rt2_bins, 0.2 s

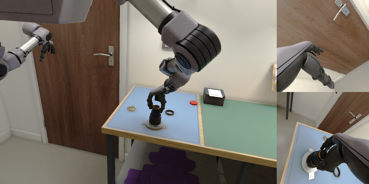R 250 -371 100, 0 -2 -100, 51 86 -1, 44, tips 15 18 124, 23 76 125, 5 76 125, -11 40 66, -27 38 59. L 419 353 252, 17 30 -94, -98 -2 -18, 96, tips 15 12 123, 26 -105 124, 5 -106 125, -16 -106 122, -40 -102 103. Base. Camera -575 -470 544, 89 21 -40, 25 -97 5

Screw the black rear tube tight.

0 127 128 128 129 128 212 139 128 128 128 128 128 128 128 128 128 128 128 128 128 128 128 128 128 128 128 128 128 0 128 128 128 128 128 128 128 128 128 128 128 128 128 128 128 128 128 128
